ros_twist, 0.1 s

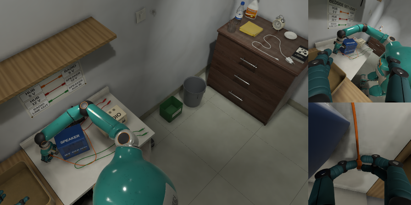R 587 -169 34, 9 -1 -100, 12 99 0, 7, tips 0 -13 129, 12 10 131, -12 10 131. L 450 183 410, -11 -95 -30, -94 0 33, 126, tips 0 75 145, 12 -74 147, -12 -74 147. Base. Camera -227 376 1553, 15 -59 -80, -97 -25 0

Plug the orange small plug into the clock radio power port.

right_twist: {linear: {x: -0.010, y: 0.038, z: 0.010}, angular: {x: 0.00, y: 0.00, z: 0.00}}
right_gripper: {position: 0.000}
right_thumb: {thumb_x: 0.000, thumb_y: 0.000, thumb_z: 0.000}
right_index: {index_x: 0.000, index_y: 0.000, index_z: 0.000}
right_middle: {middle_x: 0.000, middle_y: 0.000, middle_z: 0.000}
left_twist: {linear: {x: 0.000, y: 0.000, z: 0.000}, angular: {x: 0.00, y: 0.00, z: 0.00}}
left_gripper: {position: 0.126}
left_thumb: {thumb_x: 0.000, thumb_y: 0.000, thumb_z: 0.000}
left_index: {index_x: 0.000, index_y: 0.000, index_z: 0.000}
left_middle: {middle_x: 0.000, middle_y: 0.000, middle_z: 0.000}
cmd_vel: {linear: {x: 0.000, y: 0.000}, angular: {z: 0.00}}
